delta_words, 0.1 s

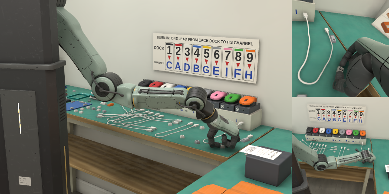R 300 553 1392, -1 97 24, 100 0 3, 8, tips 22 36 128, 24 74 131, 8 53 80, -14 50 71. Base. Camera 552, 0 24 97, 100 0 0

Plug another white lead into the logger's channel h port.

R up 1 close 2t500502500i500500500m500499508r500499506 B500500500
